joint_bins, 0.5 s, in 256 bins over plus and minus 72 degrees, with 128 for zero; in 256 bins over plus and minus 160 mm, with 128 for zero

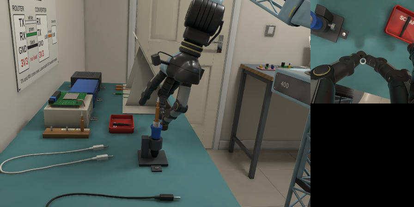R joints 69 63 82 140 85 -59 -30, 548 -36 931, 29 0 -96, 25 -97 8, 5, tips 0 -15 176, 30 95 177, 0 14 178, -30 95 177. Torso joints 521. Camera 717 628 1186, -19 -93 -31, -98 18 6

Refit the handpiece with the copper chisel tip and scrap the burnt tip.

122 119 144 121 149 121 128 0 128 128 128 128 128 128 128 128 128 128 128 128 128
